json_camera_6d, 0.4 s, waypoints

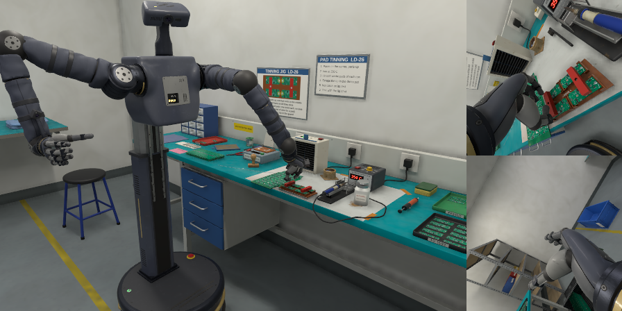R -436 -40 942, 98 -12 -14, -10 30 -95, 96, tips 15 -12 123, 21 106 124, 4 106 125, -13 107 122, -28 104 102. L 263 112 1520, -22 84 49, -73 19 -65, 14, tips 17 -27 106, 17 -67 107, 6 -43 74, -10 -40 66, -21 -39 60. Base. Camera 579, -1 -96 -28
{"right": {"position": [-0.436, -0.040, 0.942], "rotation": [-0.155, -0.948, -0.278, -0.101, 0.296, -0.950], "gripper": 0.096, "thumb": [0.015, -0.012, 0.123], "index": [0.021, 0.106, 0.124], "middle": [0.004, 0.106, 0.125], "ring": [-0.013, 0.107, 0.122], "little": [-0.028, 0.104, 0.102]}, "left": {"position": [0.263, 0.112, 1.520], "rotation": [0.647, 0.503, -0.573, -0.731, 0.194, -0.654], "gripper": 0.014, "thumb": [0.017, -0.027, 0.106], "index": [0.017, -0.067, 0.107], "middle": [0.006, -0.043, 0.074], "ring": [-0.010, -0.040, 0.066], "little": [-0.021, -0.039, 0.060]}, "base": [0.000, 0.000, 0.000]}

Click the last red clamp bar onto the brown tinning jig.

{"right": {"position": [-0.436, -0.039, 0.942], "rotation": [-0.156, -0.948, -0.278, -0.101, 0.296, -0.950], "gripper": 0.096, "thumb": [0.015, -0.012, 0.123], "index": [0.021, 0.106, 0.124], "middle": [0.004, 0.106, 0.125], "ring": [-0.013, 0.107, 0.122], "little": [-0.028, 0.104, 0.102]}, "left": {"position": [0.256, 0.131, 1.533], "rotation": [0.637, 0.538, -0.552, -0.732, 0.196, -0.653], "gripper": 0.013, "thumb": [0.017, -0.027, 0.106], "index": [0.017, -0.067, 0.107], "middle": [0.006, -0.043, 0.074], "ring": [-0.010, -0.040, 0.066], "little": [-0.021, -0.039, 0.060]}, "base": [0.000, 0.000, 0.000]}
